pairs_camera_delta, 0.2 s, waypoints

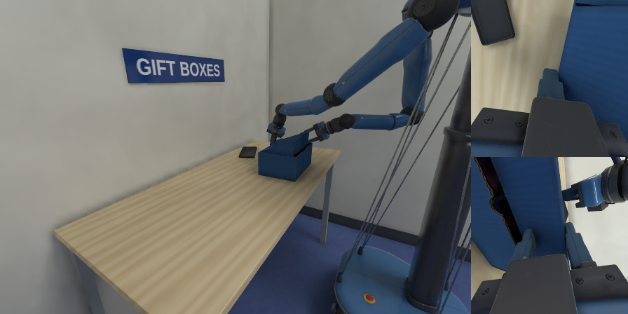R 386 -107 1220, -74 31 60, -42 -91 -4, 46. L 224 -83 1334, -14 77 62, 81 45 -38, 0. Base. Camera 471, -4 -95 -31

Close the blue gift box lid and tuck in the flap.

R: position x=+1 y=+7 z=+2 rotation rx=+1.1 ry=-0.7 rz=+1.9 grip=-1 | L: position x=+0 y=+1 z=+0 rotation rx=-0.1 ry=+0.1 rz=-0.1 | base forward=+0 left=+0 turn_left=+0.0
